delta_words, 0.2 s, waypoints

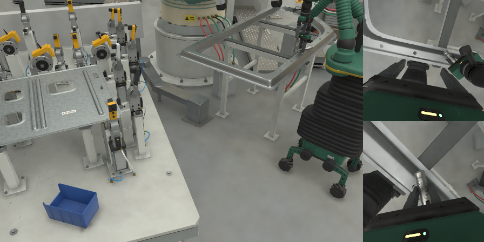R 1005 1096 2487, 0 100 0, -30 0 95, 29. L 912 905 2352, 0 100 0, 66 0 75, 110. Base. Camera 1442, 0 59 80, 100 0 0

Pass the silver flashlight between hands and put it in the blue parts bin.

R right 1 up 2 near 1 tipaway 0 close 29 L right 0 tipaway 0
